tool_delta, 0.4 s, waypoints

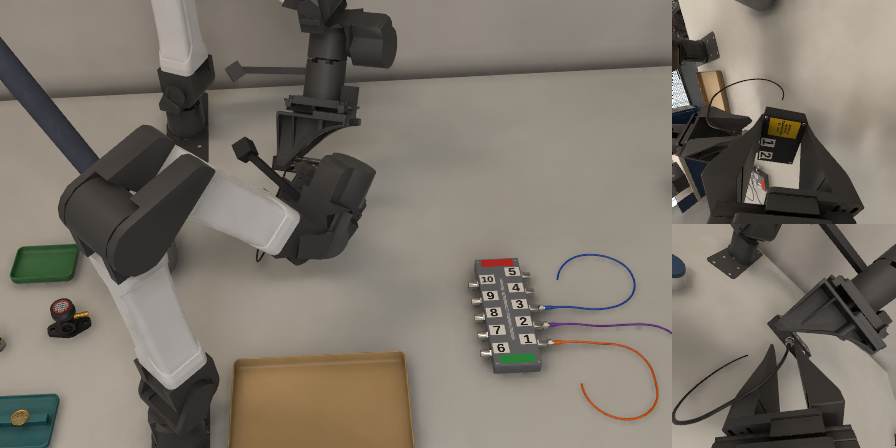R -96 814 915, -8 44 89, 61 -69 39, 25. L -108 833 973, -15 80 -58, 22 59 77, 49. Camera 931, -3 71 71, 100 4 0

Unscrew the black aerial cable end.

R499507501494502506497 L500500500500500500490
